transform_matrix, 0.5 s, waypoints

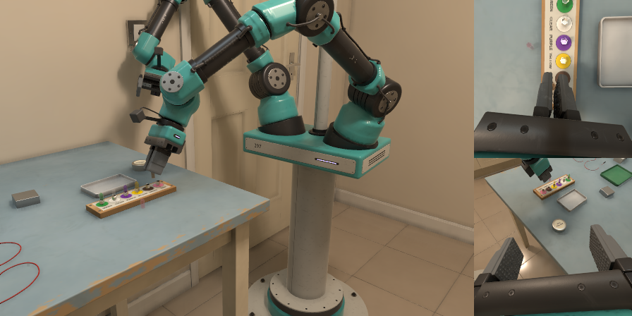R 512 -306 193, 68 61 -40, 73 -63 26, 94. L 748 -47 70, 55 0 -83, -20 -97 -13, 7. Camera 1330 679 399, -74 -59 -32, -63 78 0
right matrix: 0.094 0.728 0.679 0.512 0.474 -0.632 0.613 -0.306 0.875 0.264 -0.405 0.193; gripper: 0.094
left matrix: 0.810 -0.203 0.550 0.748 -0.244 -0.970 0.001 -0.047 0.534 -0.135 -0.835 0.070; gripper: 0.007

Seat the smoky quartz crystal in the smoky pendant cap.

left matrix: 0.802 -0.219 0.555 0.754 -0.267 -0.964 0.007 -0.064 0.533 -0.154 -0.832 0.055; gripper: 0.000
